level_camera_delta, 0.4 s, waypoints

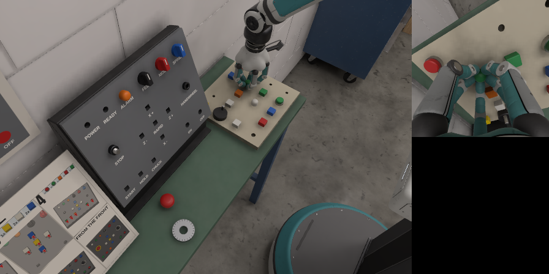R 169 812 776, 0 100 0, -45 0 -89, 17, tips 0 -16 146, 15 -5 146, 10 13 146, -10 13 146, -16 -5 146. Base. Camera 831, 3 83 56, 100 -4 0

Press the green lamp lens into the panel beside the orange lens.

R487424460500500500485t500509495i487504492m492489492r508489492l513504492 B500500500
